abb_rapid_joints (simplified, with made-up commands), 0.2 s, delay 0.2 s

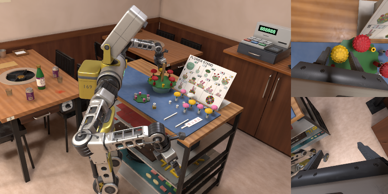R joints -36 72 54 105 91 -87 153, 363 -486 219, 37 21 -91, 49 -87 0, 110. L joints 76 96 -86 86 85 -64 25, 364 624 141, 25 16 -96, 55 -84 0, 58. Torso joints 481. Base. Camera 221 -1285 1000, 1 86 -51, 100 3 7
T_ROB_R: MoveAbsJ [-36.4,71.7,54.4,105.1,91.5,-87.3,152.7], v10, fine, tool0;
T_ROB_R: g_MoveTo 110.0;
T_ROB_L: MoveAbsJ [76.1,96.4,-86.4,86.3,84.7,-64.3,25.4], v10, fine, tool0;
T_ROB_L: g_MoveTo 57.8;
Set_torso [481.3];
Set_base [0.0,0.0,0.0];

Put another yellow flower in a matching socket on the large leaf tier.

T_ROB_L: MoveAbsJ [77.1,96.9,-84.3,86.8,84.6,-67.3,25.1], v80, fine, tool0;
